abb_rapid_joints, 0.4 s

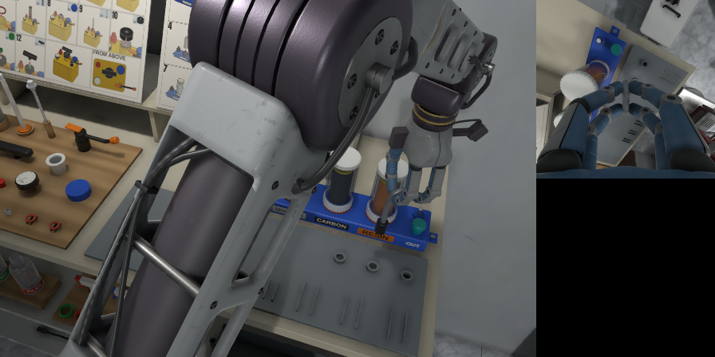R joints 21 35 87 1 59 131, 859 -222 183, -1 1 -100, -89 -45 0, 5, tips 18 -10 146, 18 11 146, -18 10 146, -18 -11 146. Torso joints 392. Camera 287 -162 748, 66 21 -72, 32 -95 2
MoveAbsJ [21.5,34.7,86.9,0.6,59.3,131.2], vmax, fine, tool0;
g_MoveTo 4.8;
Set_thumb [18.4,-9.8,146.3];
Set_index [18.4,11.0,146.3];
Set_middle [-18.4,10.3,146.0];
Set_ring [-18.4,-10.7,145.9];
Set_torso [391.5];

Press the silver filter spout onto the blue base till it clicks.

MoveAbsJ [24.7,44.4,69.1,0.0,66.3,150.0], vmax, fine, tool0;
g_MoveTo 0.0;
Set_thumb [18.4,0.4,141.8];
Set_index [18.4,-4.0,140.0];
Set_middle [-18.4,-3.7,139.7];
Set_ring [-18.4,3.3,139.5];
